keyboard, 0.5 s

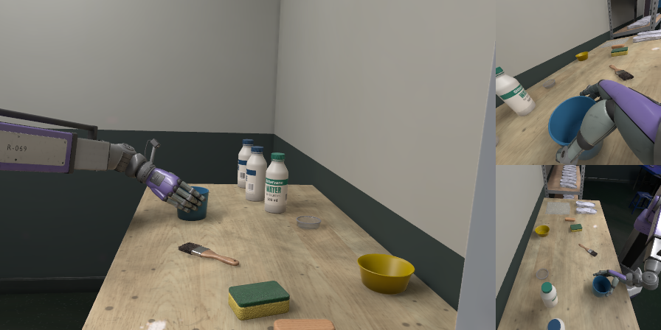R -145 324 1204, 70 57 43, 52 0 -86, 93, tips 15 -14 120, 21 106 118, 4 92 123, -13 91 120, -28 94 103. Camera 1290, 1 19 98, 100 -4 0

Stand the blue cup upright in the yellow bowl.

> d15 r36 s13 e1 x19 thumb 1 19 4 index 0 -12 4 middle 0 -12 -1 ring 0 -2 0 little 1 -2 0
